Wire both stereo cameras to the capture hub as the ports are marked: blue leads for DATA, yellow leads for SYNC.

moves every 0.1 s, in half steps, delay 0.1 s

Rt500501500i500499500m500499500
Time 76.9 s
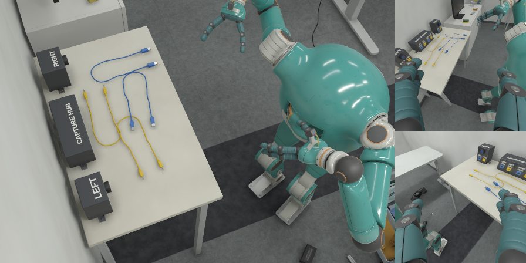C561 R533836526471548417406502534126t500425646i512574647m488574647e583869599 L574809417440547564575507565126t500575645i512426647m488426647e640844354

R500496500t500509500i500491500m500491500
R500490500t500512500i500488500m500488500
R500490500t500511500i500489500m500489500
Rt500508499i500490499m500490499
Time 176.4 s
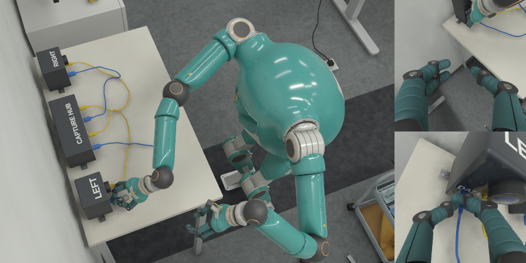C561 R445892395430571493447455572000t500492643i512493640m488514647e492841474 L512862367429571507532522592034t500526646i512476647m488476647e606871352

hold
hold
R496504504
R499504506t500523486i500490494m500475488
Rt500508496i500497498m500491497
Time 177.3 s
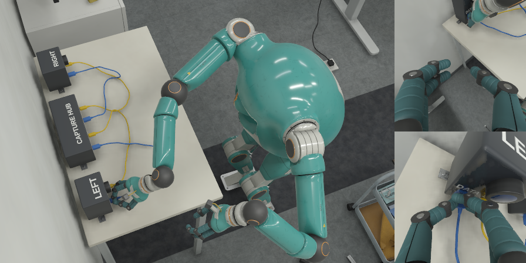C561 R444892396430571492447455572000t500489643i512494640m488516647e491841475 L512862367430571507532522592034t500526646i512476647m488476647e606871352

R497496508t500490501i500520505m500506500
R509482511t500487501i500522505m500504499
R524464516t500490501i500519505m500500499
R536444520t500488501i500526504m500507500
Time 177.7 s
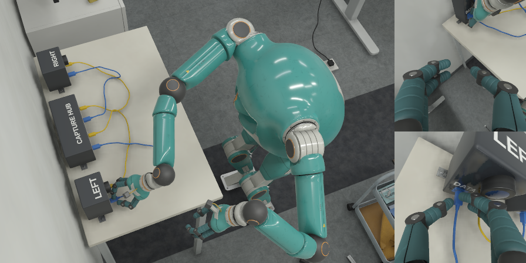C561 R446890397430571492447455572020t500478644i512508643m488521647e489840476 L511862367430571507532522592034t500526646i512476647m488476647e606871352

R551436527t500488501i500525502m500512500
R564436538t500492501i500516501
R571436547i500507500
R574438553e481454530
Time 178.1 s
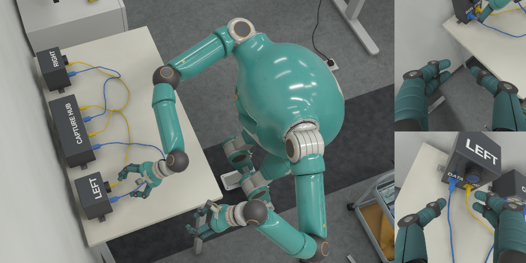C561 R458876405429570492447455572048t500466646i512533647m488531647e484832482 L511862367430571507532522592034t500526646i512476647m488476647e606871352

R569440549e491434525
R556452540e500432516
R541466530e505440512
R522482518
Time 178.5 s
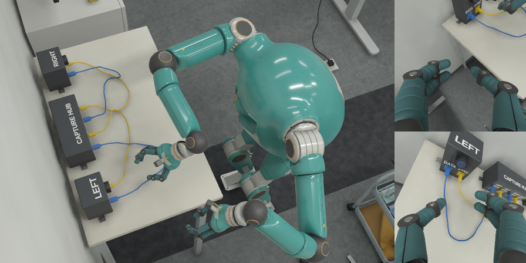C561 R471864415429570492447454572050t500466646i512533647m488532647e481819488 L512862367429571507532522592034t500526646i512476647m488476647e606872352

hold
hold
hold
hold
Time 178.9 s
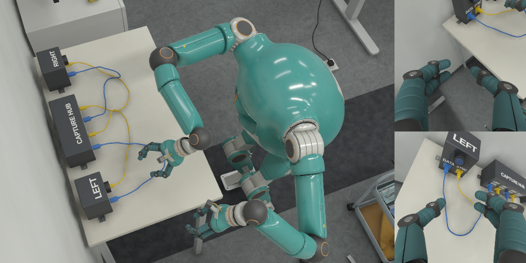C561 R473863416429570493447454572050t500466646i512533647m488532647e481815488 L511862367430571507532522592034t500526646i512476647m488476647e606872352

hold
hold
hold
hold
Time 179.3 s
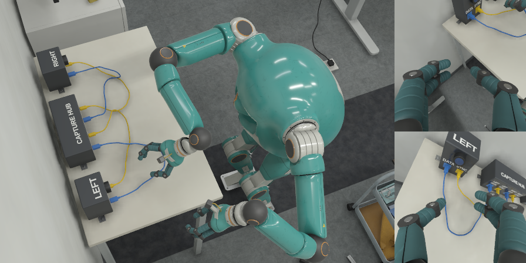C561 R473863416429570493447454572050t500466646i512533647m488532647e482815488 L511862367430571507532522592034t500526646i512476647m488476647e606871352

hold
hold
hold
hold
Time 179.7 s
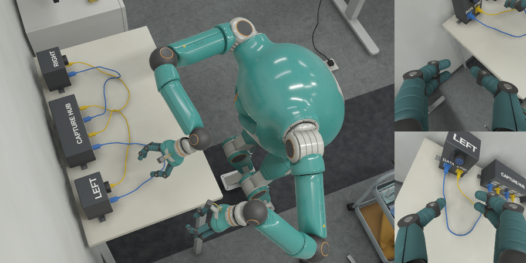C561 R473863416429570493447454572050t500466646i512533647m488532647e482815488 L511862367430571507532522592034t500526646i512476647m488476647e606871352

done
